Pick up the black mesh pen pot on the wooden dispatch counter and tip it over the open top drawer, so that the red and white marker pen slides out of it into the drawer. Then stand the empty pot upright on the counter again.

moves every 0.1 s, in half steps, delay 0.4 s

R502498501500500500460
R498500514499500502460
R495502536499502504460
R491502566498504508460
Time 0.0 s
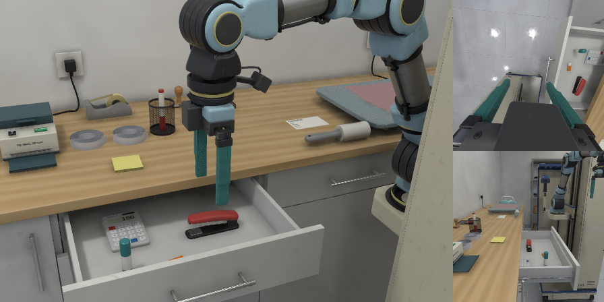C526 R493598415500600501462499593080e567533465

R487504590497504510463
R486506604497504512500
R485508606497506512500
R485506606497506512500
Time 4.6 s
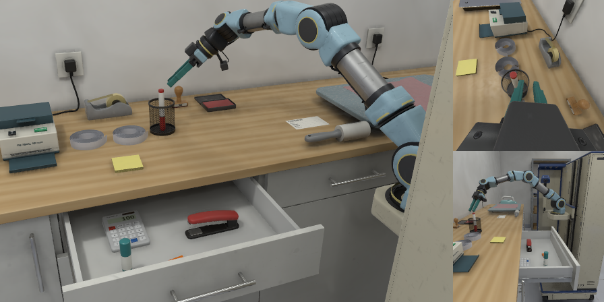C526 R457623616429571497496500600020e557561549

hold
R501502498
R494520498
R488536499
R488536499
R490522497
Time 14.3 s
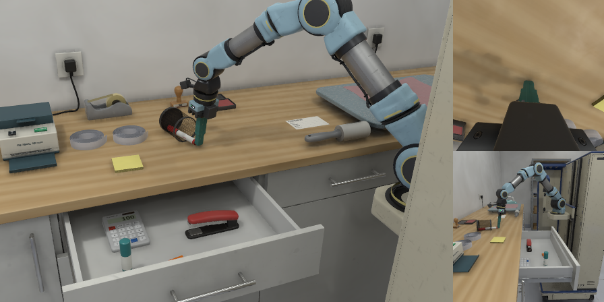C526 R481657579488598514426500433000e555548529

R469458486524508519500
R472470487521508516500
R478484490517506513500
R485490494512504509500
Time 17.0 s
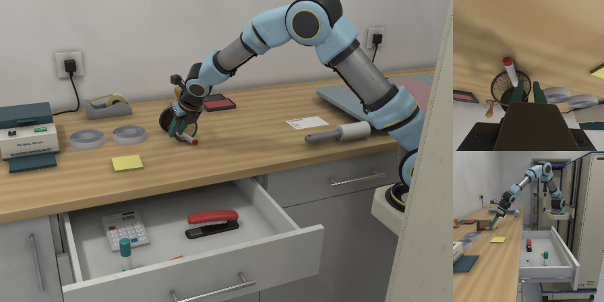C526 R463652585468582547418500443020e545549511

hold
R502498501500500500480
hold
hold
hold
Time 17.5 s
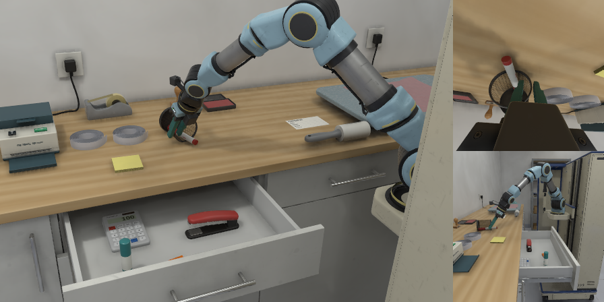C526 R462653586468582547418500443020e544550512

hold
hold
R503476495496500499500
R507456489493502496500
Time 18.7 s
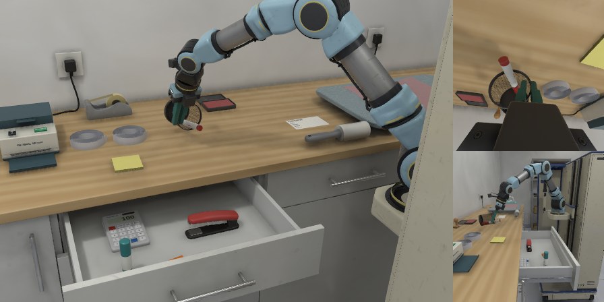C526 R466640580480590538411500454008e550546514

R536484447473526493500
R539488444477528494500
R545492439488532497500
R547494432500534500500
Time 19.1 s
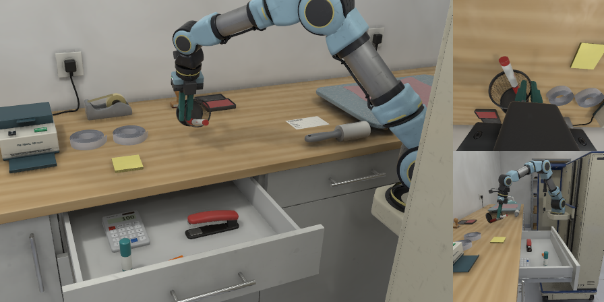C526 R473634570493597522404499472008e552544515

R552496429506536500500
R553502429507536498500
R555510430507536498500
R555514432507538498500
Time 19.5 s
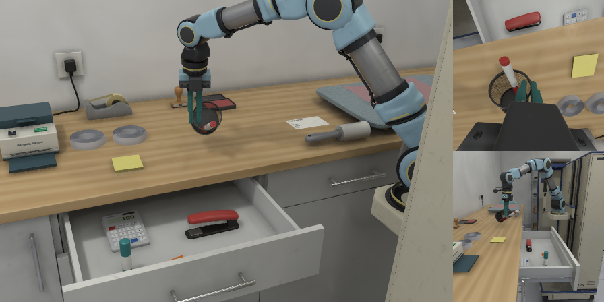C526 R481631558499600507400500493008e557540512

R553520431507538496500
R554528434507536496500
R551538437507536496500e511492464
R548548442505536495500e500498467
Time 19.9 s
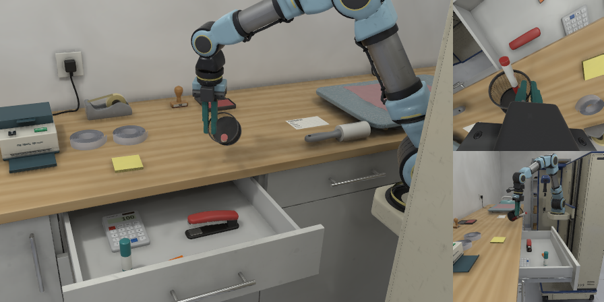C526 R492632542502599512402500521008e566532501

R539554454505530495500
R528552470505522495500
R517544484503512497500
R508534494
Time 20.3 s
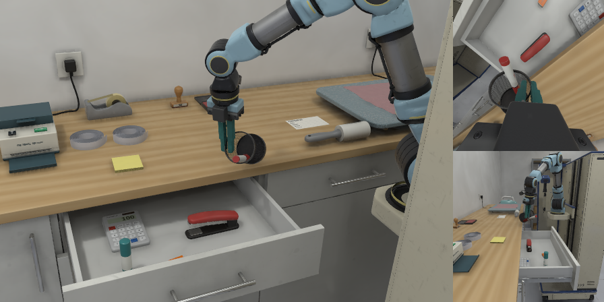C526 R503639528508598516412500547008e571529493

R502516499
hold
R500498500
hold
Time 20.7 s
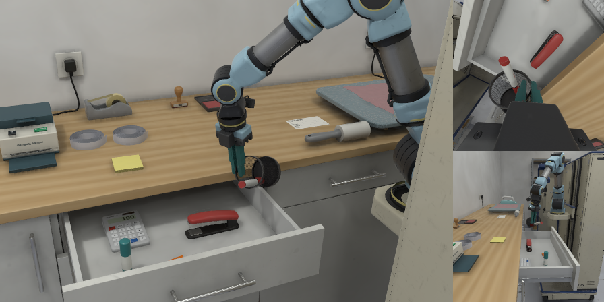C526 R509650520513598518421500561008e568530489

R500498500502500499500
R501502498508500494500
R501508496513500489500
R497512495519500484500
R497516495523500481500
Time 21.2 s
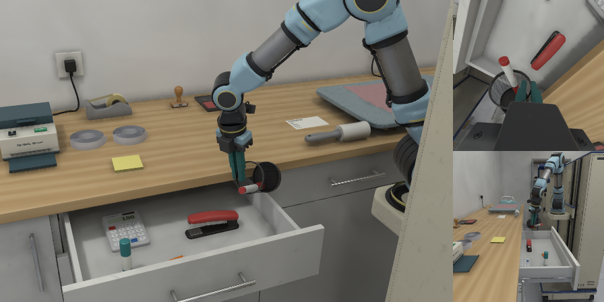C526 R510653520514598518421500561008e566531489

R495518495528500480500
R496520493530500479500
R496522493528500478500
R497524495528500478500
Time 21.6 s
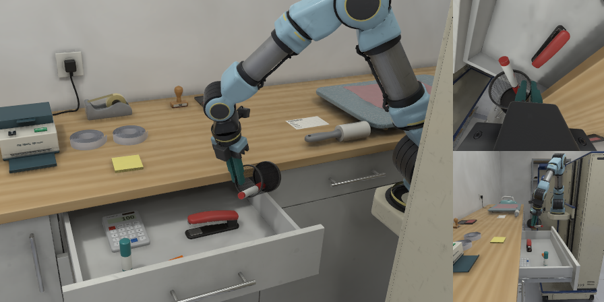C526 R509655519523593528421501561008e561534485

R497524495526500480500
R496522493523500481500
R497518495519500484500
R499514496516500488500
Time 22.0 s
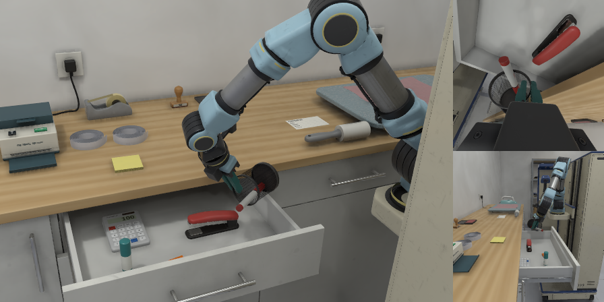C526 R508660518536581547421500562008e549543476

R499512496515500489500
R499510496515500489500
R499506498513500489500
R499500498513500491500
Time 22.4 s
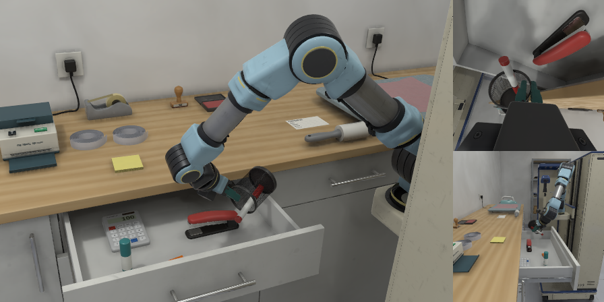C526 R507664517546566559421500562008e538555467

R499498498511500490500
R499498498510500492500
R499498498508500494500
R501498498505500495500
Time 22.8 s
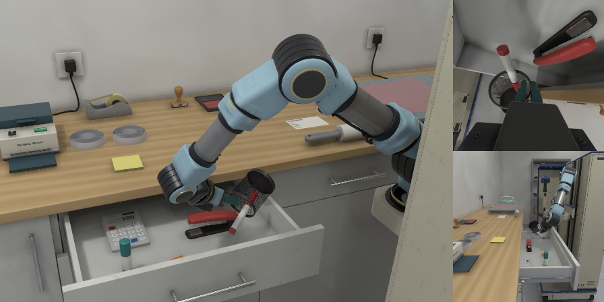C526 R507666516551556565421500562008e533562463

hold
hold
hold
R501488502493500504500
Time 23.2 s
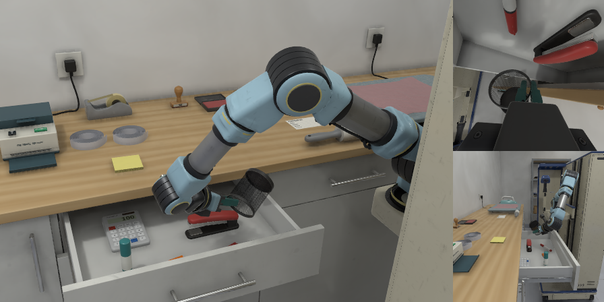C526 R506666515554549569421500562008e531567460

R499476504487500511500
R496462507479500517500
R495456511472500520500
R494450515470500521500
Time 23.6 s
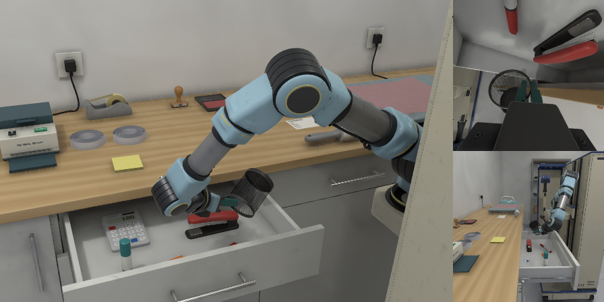C526 R506666515554549569421500562008e530568459

R492450516472500522500
R491452518471500524500
R489454520469500523500
R488454524470500521500
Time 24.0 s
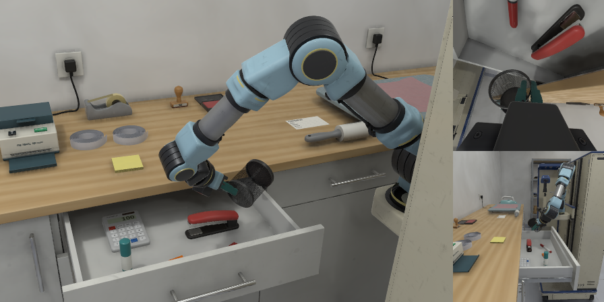C526 R505658517546567559421500561008e538555466

R485456525470500521500
R485458527469500523500
R484458529471500524500
R483460533471500524500
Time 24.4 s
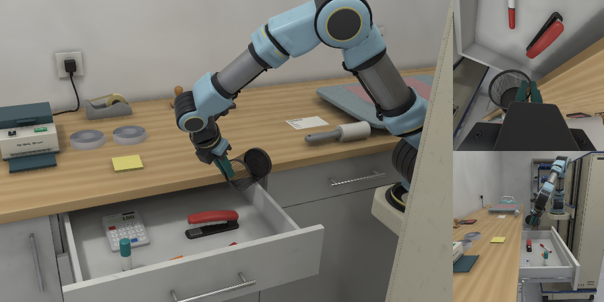C526 R503648521532585542421500561008e551541478

R481462534470500521500
R480464536470500521500
R480468536471500524500
R478468538471500524500
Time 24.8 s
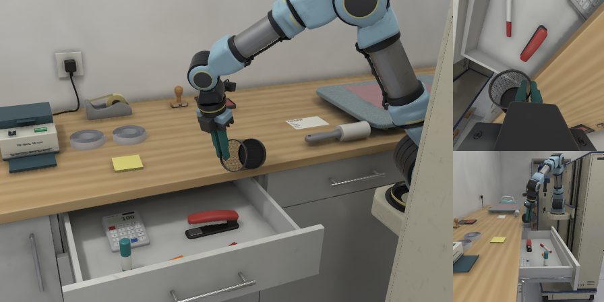C526 R499640527516596521421500562008e562533489

R479470540469500523500
R479474542469500523500
R478476544471500524500
R476478543471500524500
